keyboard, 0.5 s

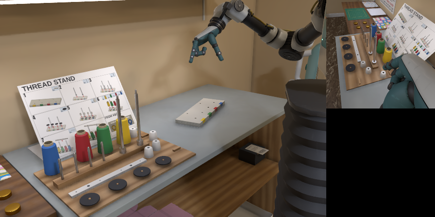R 153 210 1119, 6 86 -50, -99 0 -11, 72, tips 15 -12 123, 15 106 124, 6 44 74, -10 40 66, -21 39 60. Base. Camera 523, -2 34 94, 100 5 0

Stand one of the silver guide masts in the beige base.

> a65 f27 s3 i6 q6 j1 x33 thumb 0 23 1 index 0 -24 1
